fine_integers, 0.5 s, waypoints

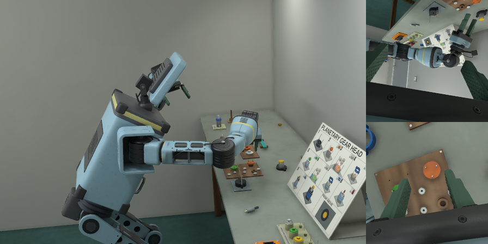R 620 -48 909, 13 45 -88, 96 -29 0, 52. L 325 152 1154, 29 -73 -62, 95 29 11, 110. Base. Camera -54 -1865 1645, 18 94 -29, 97 -22 -8
62009,-4814,90896,-22435,-16620,-5584,5198,32536,15186,115351,14212,18043,-5557,11000,0,0,0

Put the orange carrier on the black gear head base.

62607,-4590,87948,-22218,-16844,-5535,5197,32519,15179,115354,14214,18039,-5556,11000,-2,-1,0
